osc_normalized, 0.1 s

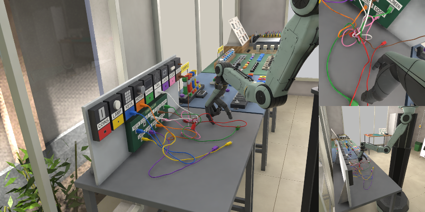R 128 -503 894, -29 34 -90, 59 -67 -44, 57, tips 19 4 149, 19 107 150, 8 52 90, -13 48 80. Base. Camera 825 767 1550, -26 -89 -36, -95 31 -8

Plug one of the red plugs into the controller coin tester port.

[0.007, 0.001, 0.027, -0.028, -0.034, 0.014, 0.19, 0.000, 0.019, -0.006, 0.000, -0.023, -0.038, 0.000, 0.000, 0.000, 0.000, 0.000, 0.000, 0.000, 0.000, 0.000]
